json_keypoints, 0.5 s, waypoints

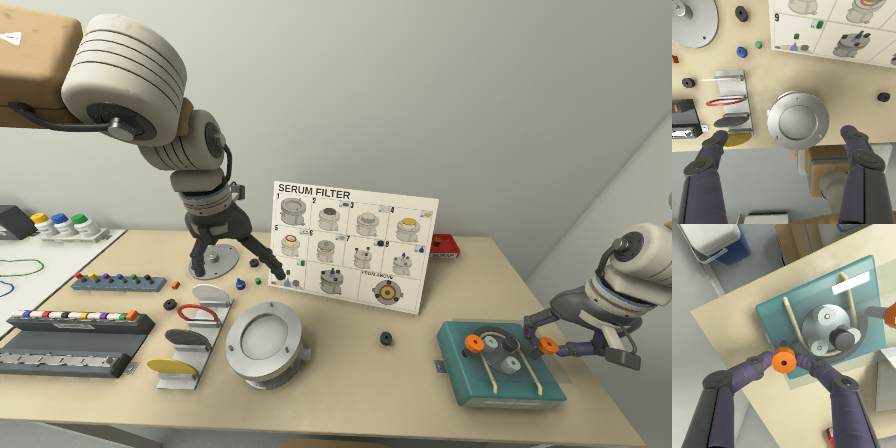R 306 -378 123, 0 0 -100, 41 91 0, 21, tips 0 -19 145, 0 18 146. L 362 190 230, 0 0 -100, 0 -100 0, 126, tips 0 75 146, 0 -74 147. Base. Camera 109 2 553, 78 4 -63, 4 -100 0
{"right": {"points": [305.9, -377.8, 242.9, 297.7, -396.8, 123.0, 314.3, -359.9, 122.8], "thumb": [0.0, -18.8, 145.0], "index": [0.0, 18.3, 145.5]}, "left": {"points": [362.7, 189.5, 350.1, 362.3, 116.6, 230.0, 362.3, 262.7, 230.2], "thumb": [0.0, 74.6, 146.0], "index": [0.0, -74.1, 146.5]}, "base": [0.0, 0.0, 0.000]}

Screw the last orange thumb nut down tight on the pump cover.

{"right": {"points": [307.5, -377.9, 243.3, 294.2, -378.7, 123.4, 320.3, -377.5, 123.3], "thumb": [0.0, 3.6, 134.9], "index": [0.0, -14.7, 128.8]}, "left": {"points": [362.7, 189.8, 350.0, 362.4, 116.8, 230.0, 362.4, 262.9, 230.0]}, "base": [0.2, 0.0, 0.000]}
